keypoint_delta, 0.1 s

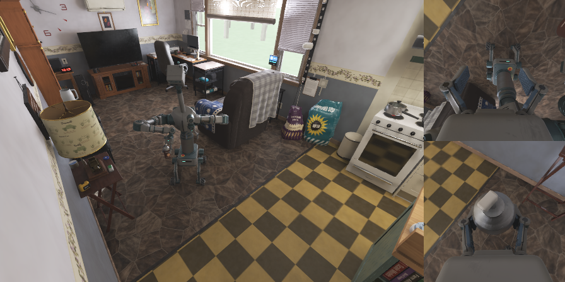R -440 1206 1488, -19 64 -74, -97 0 24, 60. L -191 1097 1561, 0 100 0, -100 0 1, 96. Base. Camera 1993, 0 59 81, 100 0 0

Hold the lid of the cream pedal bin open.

R501500500491500501508500497 L501501499500499501500499501 B503553519
